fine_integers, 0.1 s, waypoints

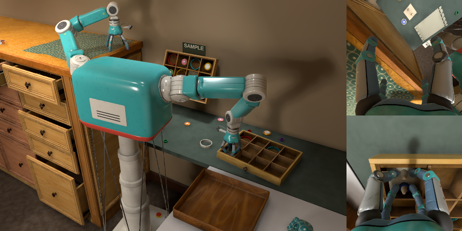R 234 -477 31, 0 1 -100, 51 -86 -1, 35, tips 0 -24 123, 24 0 123, 0 25 124, -24 0 123. L 385 289 461, 0 0 -100, 0 -100 0, 126, tips 0 73 123, 73 0 123, 0 -73 123, -73 0 123. Base. Camera -1083 -797 1021, 78 38 -50, 43 -90 -2
23394,-47733,3102,-30220,-8233,9,3525,0,-2403,12348,2353,0,12287,0,2462,12352,-2398,0,12291,38544,28922,46101,31407,13,-23,12610,0,7273,12311,7280,0,12308,0,-7278,12309,-7280,0,12308,0,0,0

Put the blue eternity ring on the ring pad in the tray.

23385,-47721,3017,-30202,-8228,10,4150,0,-3000,12354,2953,0,12287,0,2579,12148,-2421,0,12184,38541,28838,46121,31407,13,-13,12610,0,7273,12311,7280,0,12308,0,-7278,12309,-7280,0,12308,-15,-5,5
